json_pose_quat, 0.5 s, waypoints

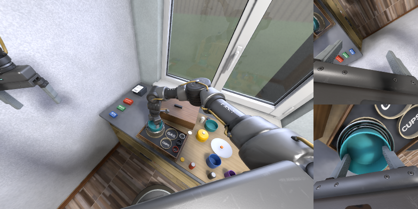R 565 -102 106, 0 0 -100, -99 -16 0, 79. L 470 330 521, 0 0 -100, 0 100 0, 110. Base. Camera 129 -17 778, 68 -15 -72, -22 -98 0
{"right": {"position": [0.565, -0.102, 0.106], "rotation": [0.001, -0.760, 0.649, 0.000], "gripper": 0.079}, "left": {"position": [0.470, 0.330, 0.521], "rotation": [0.001, 0.000, -1.000, 0.000], "gripper": 0.110}, "base": [0.000, 0.000, 0.000]}

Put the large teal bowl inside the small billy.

{"right": {"position": [0.564, -0.102, 0.070], "rotation": [0.001, -0.761, 0.649, 0.000], "gripper": 0.083}}
